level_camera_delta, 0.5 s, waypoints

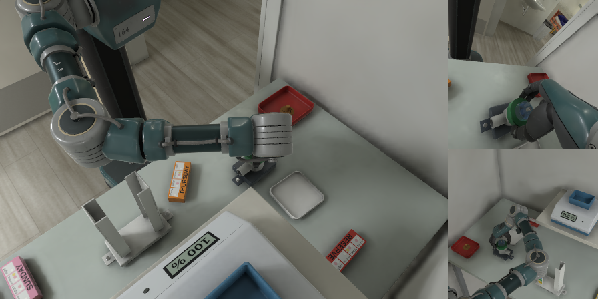R 69 657 459, 1 100 0, 5 0 100, 55, tips 15 11 125, 24 81 125, 6 82 125, -10 40 66, -21 39 59. Camera 738, -1 82 57, 100 1 0

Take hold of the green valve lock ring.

R502500498500588500481t503534492i498482497m499483495r500500497l501500497
